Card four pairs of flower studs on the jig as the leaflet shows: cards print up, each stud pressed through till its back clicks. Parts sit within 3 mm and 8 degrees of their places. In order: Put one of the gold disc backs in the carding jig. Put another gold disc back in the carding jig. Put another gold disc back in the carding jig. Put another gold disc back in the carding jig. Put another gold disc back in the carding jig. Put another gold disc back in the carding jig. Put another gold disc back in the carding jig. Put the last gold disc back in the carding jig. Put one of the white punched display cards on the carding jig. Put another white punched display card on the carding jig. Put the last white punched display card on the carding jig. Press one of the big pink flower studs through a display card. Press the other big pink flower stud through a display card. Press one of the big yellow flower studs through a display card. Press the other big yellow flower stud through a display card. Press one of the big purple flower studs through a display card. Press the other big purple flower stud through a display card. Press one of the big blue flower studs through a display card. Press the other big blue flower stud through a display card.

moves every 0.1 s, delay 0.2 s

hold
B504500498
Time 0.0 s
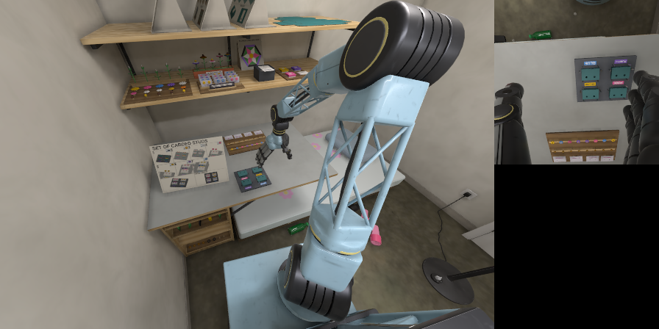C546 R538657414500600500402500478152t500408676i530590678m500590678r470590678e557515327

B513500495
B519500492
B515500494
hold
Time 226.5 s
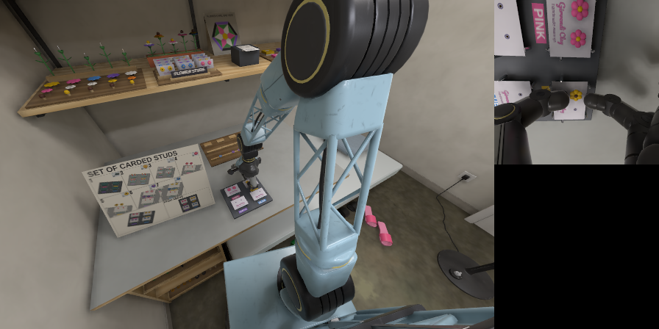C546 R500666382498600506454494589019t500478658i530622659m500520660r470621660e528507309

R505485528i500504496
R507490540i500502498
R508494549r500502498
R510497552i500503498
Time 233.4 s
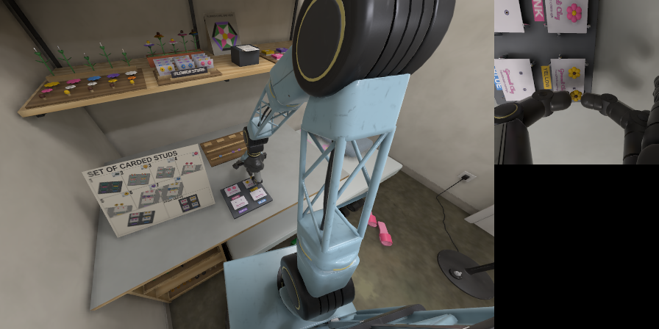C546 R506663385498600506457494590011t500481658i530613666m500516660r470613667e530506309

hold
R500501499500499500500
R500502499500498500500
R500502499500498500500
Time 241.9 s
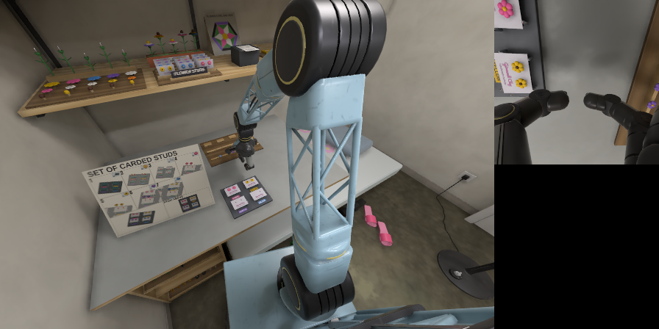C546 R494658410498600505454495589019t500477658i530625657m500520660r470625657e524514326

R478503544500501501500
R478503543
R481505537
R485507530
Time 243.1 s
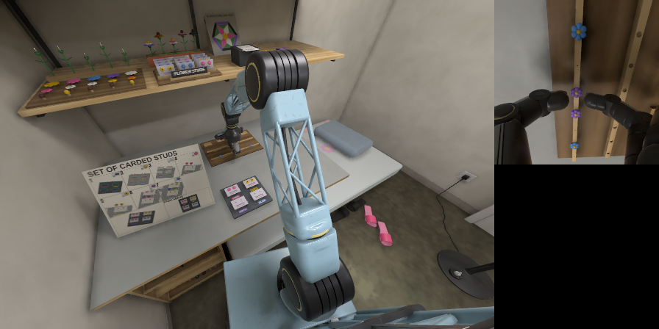C546 R478665441498600505455495589019t500477658i530625657m500520660r470625657e515532349

hold
R500501500
R500503501
R499505501
R499506501
R500504500
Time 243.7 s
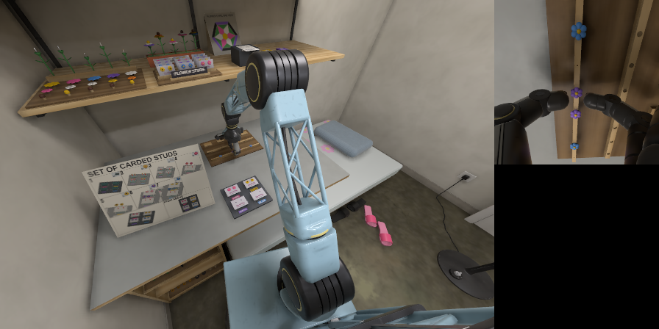C546 R478666442497600505455494589019t500477658i530625657m500520660r470625657e514532349

R500502500
R500501500
Rt500503500m500498500
Rt500505500m500495500
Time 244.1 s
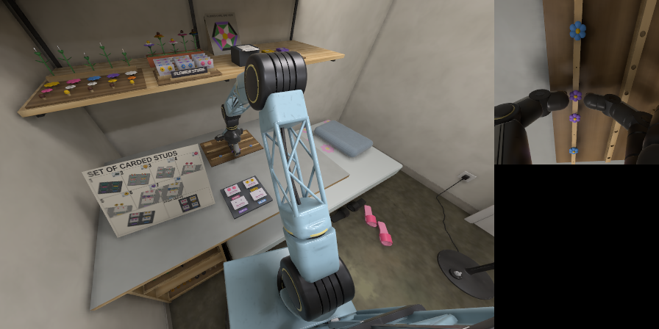C546 R478668442497600505455494589019t500477658i530625657m500520660r470625657e514533350

hold
Rt500504500m500495500
Rt500499500m500499500
Rt500500499i500498501m500498498r500497503
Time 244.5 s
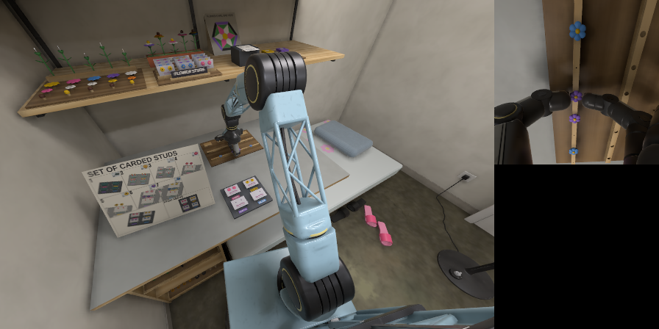C546 R478668442497600505455494589012t500481658i530625657m500516660r470625657e514533350

Ri500496503r500493506
Rt500502499i500496504m500497499
Ri500493505
Ri500493505m500498500r500496503
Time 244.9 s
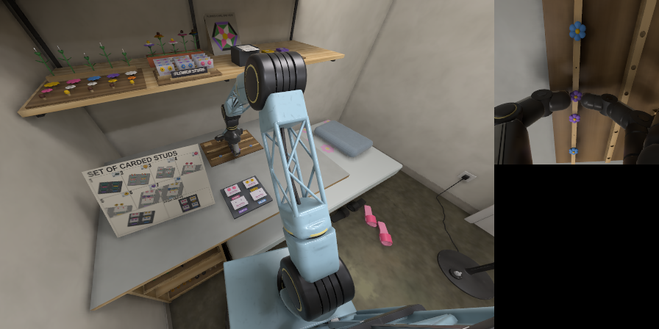C546 R478668442497600505455494589012t500480658i530622659m500516659r470623659e514533350

Rr500495503
Ri500497502r500495503
R500498500
R500496500
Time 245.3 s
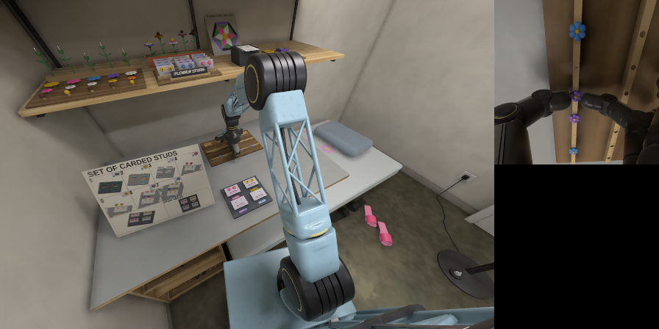C546 R478668442497600505455494589011t500480658i530615664m500515660r470616664e514533350

R500493500
R500492500
R500491500
R500491500
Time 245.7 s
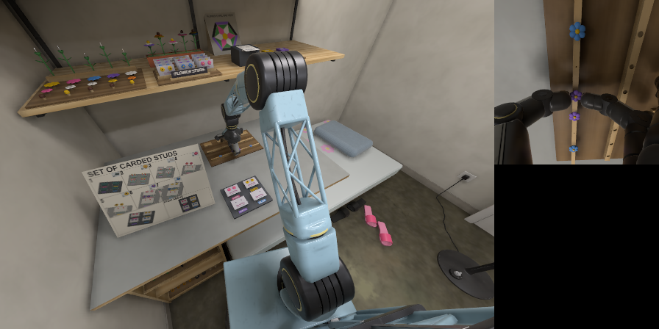C546 R478666442497600505455494589011t500481658i530614665m500516660r470613666e514532349

R500490499
R501489495
R502490484
R503492473
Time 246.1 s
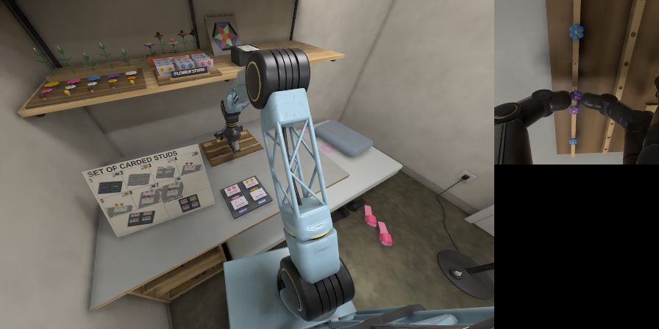C546 R478662441497600505455494589011t500481658i530614665m500516660r470613666e515530346

R504494463
R504496457
R505496452
R505496450500501500500
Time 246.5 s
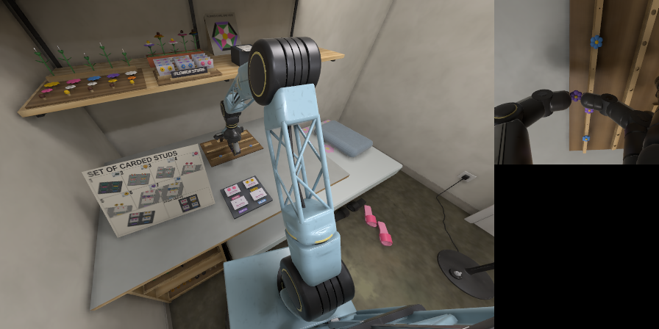C546 R479659429497600505455494589011t500481658i530613665m500516660r470613666e517522336

R505497450
R505497449
R505498449
R506499449499501500500
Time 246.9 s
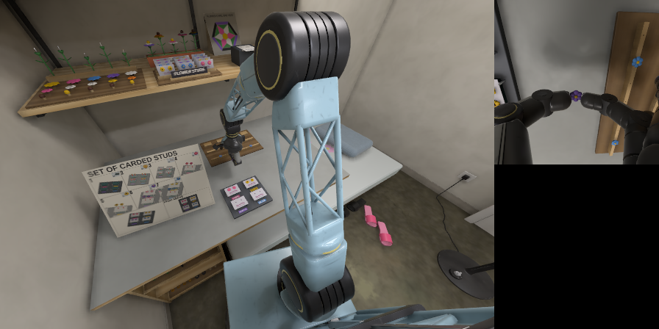C546 R481658407497600506456493589011t500481658i530613665m500516660r470613666e520513321

R505501450
R505502450
R505502450
R505502450
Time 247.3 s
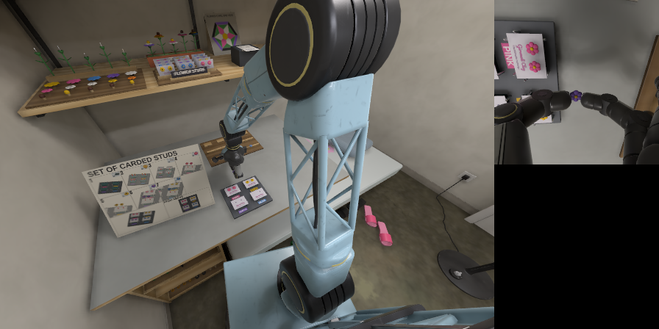C546 R483657388497600507457493590011t500481658i530613665m500516660r470613666e523508310

R505503450499501500500
R504504454
R504504461
R503505470
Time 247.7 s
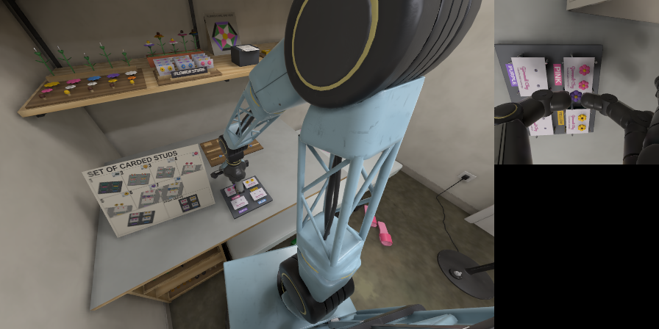C546 R485659364497600507457493590011t500481658i530613665m500516660r470613666e528502294

R502507480
R501508489
R501508495499500499500
R500506498
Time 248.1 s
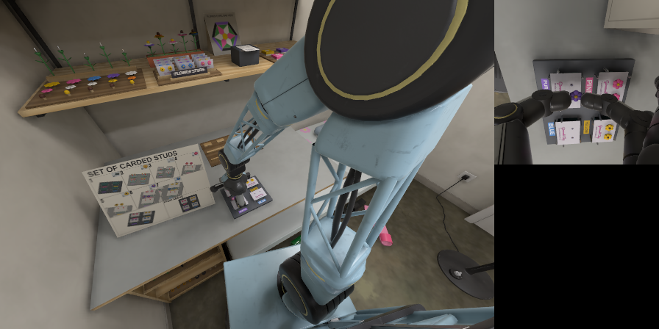C546 R486661353497600506457493590011t500481658i530613665m500516660r470613666e529502290

R500503500499500500500
hold
hold
hold
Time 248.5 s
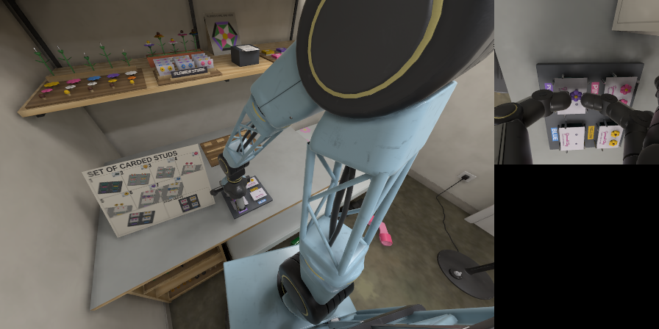C546 R486663352498600505457494590011t500481658i530613665m500516660r470613666e528502291

R499501501
R499502501501499500500
R499502501
R499502501
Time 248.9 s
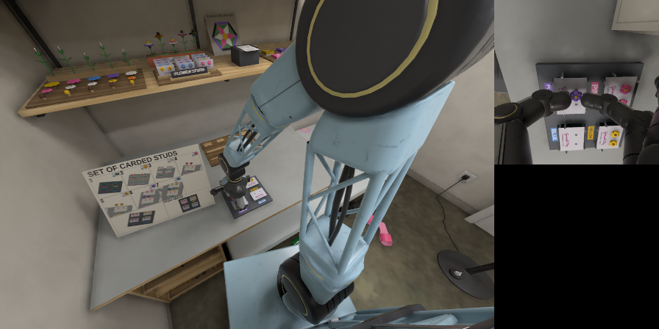C546 R486664352498600506457494590011t500481658i530613665m500516660r470613666e528502292

hold
hold
hold
hold
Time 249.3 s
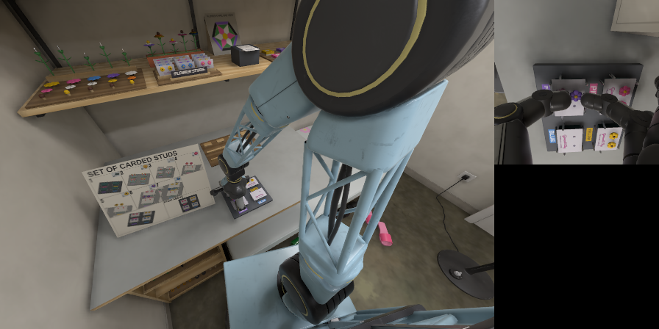C546 R486664352498600506457494590011t500481658i530613665m500516660r470613666e527502293

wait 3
R501501500i500499501m500497499
R501502500
R500503500
R500503500
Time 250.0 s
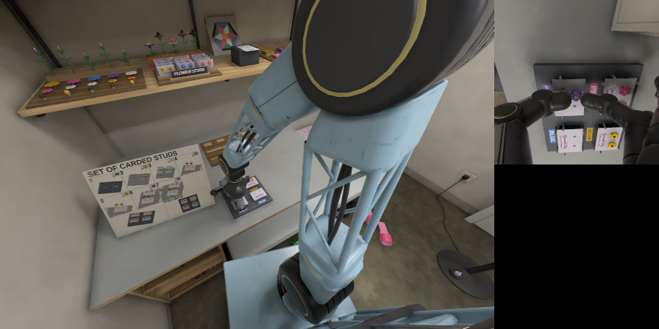C546 R486665352497600506457493590011t500481658i530613666m500516660r470613666e527502293

R500503500
hold
hold
hold
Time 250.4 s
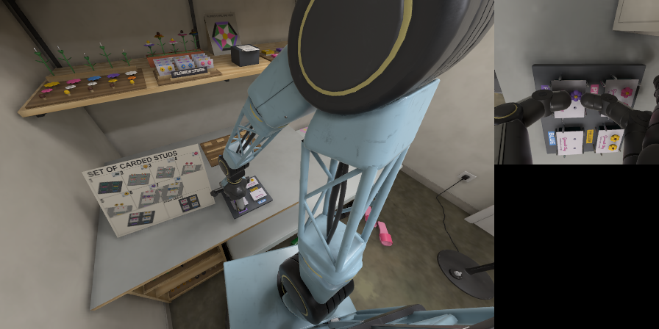C546 R486666352498600506457494590011t500481658i530613666m500516660r470613666e527503294

Rm500496498r500499501
R500502500i500498501r500498502
R500503500i500498502r500497502
R500503500i500497502r500497502
R500503500
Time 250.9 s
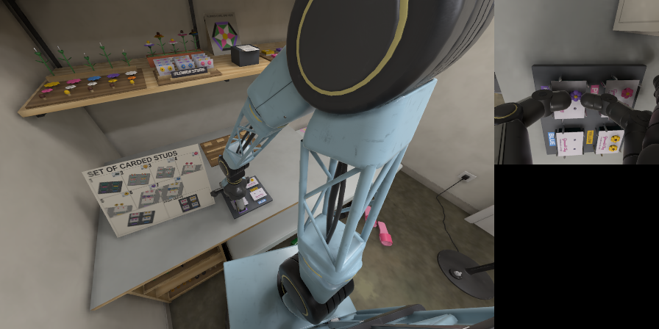C546 R486667352498600506457494590011t500481658i530611667m500515660r470611667e526503295

R500503500
R500504500
R501505499
R501506499
